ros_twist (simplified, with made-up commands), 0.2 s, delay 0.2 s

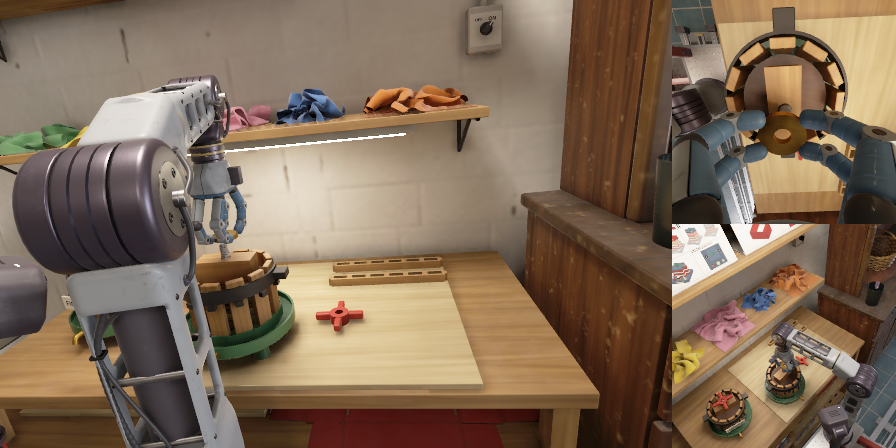R 610 70 227, 1 0 -100, 100 -2 1, 30, tips 19 -24 130, 18 22 130, -18 22 130, -18 -25 130. Base. Camera -54 -240 458, 94 14 -31, 11 -99 -11

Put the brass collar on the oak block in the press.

twist: {linear: {x: 0.000, y: 0.000, z: 0.000}, angular: {x: 0.00, y: 0.00, z: 0.00}}
gripper: {position: 0.016}
thumb: {thumb_x: 0.000, thumb_y: 0.000, thumb_z: 0.000}
index: {index_x: 0.000, index_y: 0.000, index_z: 0.000}
middle: {middle_x: 0.000, middle_y: 0.000, middle_z: 0.000}
ring: {ring_x: 0.000, ring_y: 0.000, ring_z: 0.000}
cmd_vel: {linear: {x: 0.000, y: 0.000}, angular: {z: 0.00}}
